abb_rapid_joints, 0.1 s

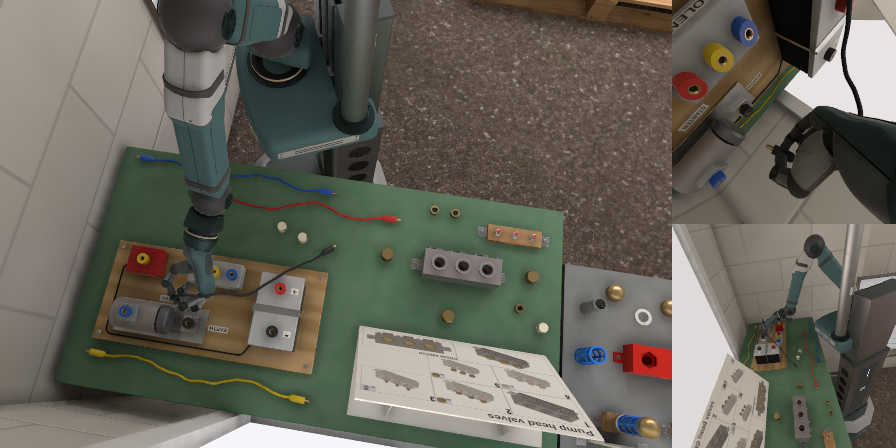R joints -56 31 131 -45 -92, 394 442 159, 90 26 -35, -38 88 -30, 1, tips 18 35 106, 19 57 108, 6 45 62. Torso joints 700. Base. Camera 120 675 1174, -8 -28 -96, -97 26 1
MoveAbsJ [-56.4,30.7,131.2,-44.6,-91.6], vmax, fine, tool0;
g_MoveTo 1.5;
Set_thumb [18.2,34.6,106.3];
Set_index [18.6,56.7,108.5];
Set_middle [6.3,45.3,62.5];
Set_torso [699.7];
Set_base [0.0,0.0,0.0];

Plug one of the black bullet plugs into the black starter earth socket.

MoveAbsJ [-57.3,38.5,126.5,-50.8,-80.2], vmax, fine, tool0;
g_MoveTo 0.0;
Set_thumb [19.4,55.3,93.1];
Set_index [23.2,35.7,92.4];
Set_middle [6.3,45.3,62.4];
Set_base [-0.1,0.0,0.0];
